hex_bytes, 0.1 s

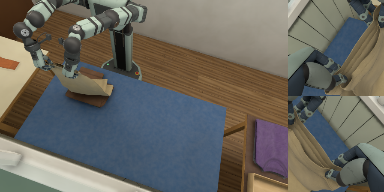R -428 769 514, 25 93 27, -4 29 -96, 0, tips 13 31 104, 18 43 106, 4 43 106, -11 39 102. L -310 765 475, 3 94 35, 50 -31 81, 0, tips 13 -30 105, 18 -42 106, 4 -42 106, -11 -39 102. Base. Camera 1175, 7 91 42, 100 -7 0

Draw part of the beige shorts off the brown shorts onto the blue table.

80C81F80380B801804FFF8008008008008008008008008008008008007E77E88017F6807800FFF800800800800800800800800800800800800803802803
